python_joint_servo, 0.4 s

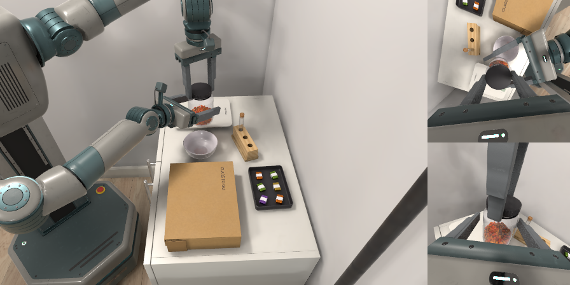R joints 71 -15 -90 84 -124 23 15, 424 487 143, -4 94 -34, 100 5 0, 107. L joints -20 103 28 123 104 -89 -158, 425 474 204, 0 0 -100, -27 -96 0, 70. Torso joints 649. Camera 988 -70 765, -48 51 -71, 74 68 0
right.servo_j([1.232, -0.264, -1.578, 1.464, -2.160, 0.404, 0.264])
right.gripper.move(0.107)
left.servo_j([-0.347, 1.805, 0.486, 2.138, 1.822, -1.558, -2.754])
left.gripper.move(0.070)
torso.move(0.649)

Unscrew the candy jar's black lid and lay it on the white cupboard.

right.servo_j([1.235, -0.265, -1.579, 1.462, -2.152, 0.405, 0.263])
right.gripper.move(0.070)
left.servo_j([-0.345, 1.806, 0.485, 2.141, 1.821, -1.561, -2.742])
left.gripper.move(0.060)
